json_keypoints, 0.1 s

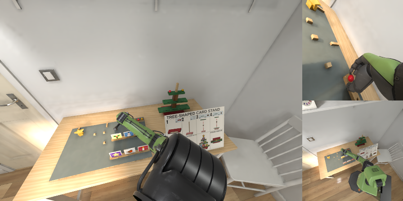R 573 -446 37, 0 -31 -95, 95 -30 10, 33, tips 15 23 124, 24 70 126, 6 71 125, -10 40 66. Base. Head -60 39. Camera 93 -75 719, 39 -68 -63, -87 -50 0
{"arm": {"points": [572.9, -408.4, 150.9, 548.4, -437.9, 34.2, 598.3, -453.7, 39.5], "thumb": [14.9, 22.9, 124.5], "index": [23.7, 70.4, 125.5], "middle": [6.0, 70.8, 125.4], "ring": [-9.8, 40.2, 65.9]}, "base": [0.0, 0.0, 0.000], "head": [-1.053, 0.677]}

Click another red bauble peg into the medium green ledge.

{"arm": {"points": [572.9, -408.7, 151.0, 553.3, -439.6, 34.8, 593.3, -452.2, 39.0], "thumb": [14.9, 27.9, 124.5], "index": [23.7, 64.5, 125.5], "middle": [6.0, 65.9, 125.4], "ring": [-9.8, 40.2, 66.0]}, "head": [-1.051, 0.677]}
